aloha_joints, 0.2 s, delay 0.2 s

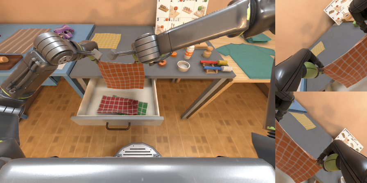R joints 122 17 -115 115 -125 68 -80, 502 3 990, 29 -1 -96, 95 16 29, 0, tips 13 42 124, 17 51 125, 6 45 62, -10 42 56, -22 42 51. L joints 57 48 -40 127 40 -89 46, 500 192 993, 30 0 -95, -94 14 -30, 0, tips 9 -43 125, 17 -50 125, 6 -45 63, -10 -43 56, -22 -41 51. Torso joints 346. Base. Head 0 54. Camera 95 1 1304, 58 0 -81, 0 -100 0
[1.000, 0.843, -0.700, 2.223, 0.704, -1.555, 0.804, 0.00, 0.009, -0.043, 0.125, 0.017, -0.050, 0.125, 0.006, -0.045, 0.063, -0.010, -0.043, 0.056, -0.022, -0.041, 0.051, 2.125, 0.305, -2.003, 2.000, -2.184, 1.183, -1.392, 0.00, 0.013, 0.042, 0.124, 0.017, 0.051, 0.125, 0.006, 0.045, 0.062, -0.010, 0.042, 0.056, -0.022, 0.042, 0.051, 0.346, 0.000, 0.000, 0.000, -0.001, 0.951]

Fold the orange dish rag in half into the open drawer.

[0.971, 0.835, -0.715, 2.179, 0.678, -1.508, 0.787, 0.00, 0.019, -0.076, 0.109, 0.024, -0.019, 0.107, 0.006, -0.045, 0.063, -0.010, -0.042, 0.056, -0.021, -0.041, 0.051, 2.082, 0.303, -2.026, 1.970, -2.234, 1.158, -1.383, 0.00, 0.019, 0.073, 0.109, 0.023, 0.021, 0.109, 0.006, 0.045, 0.063, -0.011, 0.043, 0.056, -0.021, 0.041, 0.052, 0.346, 0.000, 0.000, 0.000, 0.001, 0.950]
